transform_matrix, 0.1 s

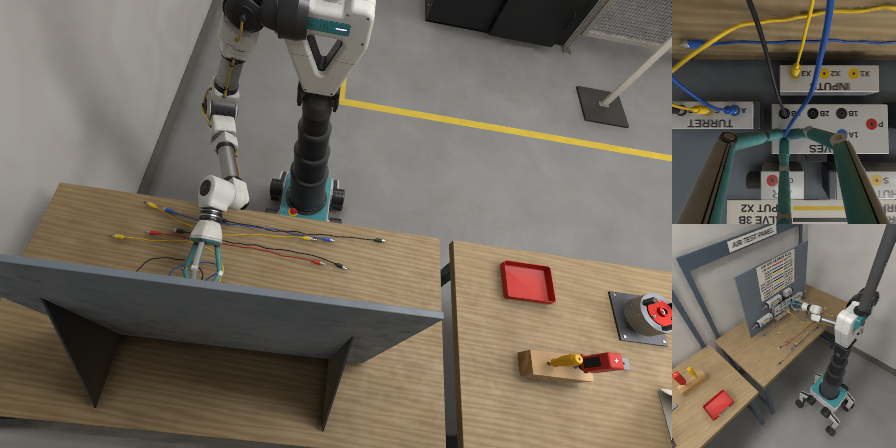R 676 -239 959, 97 1 -24, 11 87 49, 2, tips 0 -7 199, 6 5 197, -6 4 196. Base. Camera 911 23 1964, -45 7 -89, -10 99 13
matrix: -0.211 0.113 0.971 0.676 0.498 0.867 0.007 -0.239 -0.841 0.485 -0.240 0.959; gripper: 0.002; thumb: 0.000 -0.007 0.199; index: 0.006 0.005 0.197; middle: -0.006 0.004 0.196
base: 0.000 0.000 0.000

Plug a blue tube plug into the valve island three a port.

matrix: -0.213 0.114 0.970 0.677 0.498 0.867 0.008 -0.240 -0.841 0.485 -0.242 0.961; gripper: 0.008; thumb: 0.000 0.008 0.194; index: -0.010 -0.008 0.188; middle: 0.010 -0.007 0.188
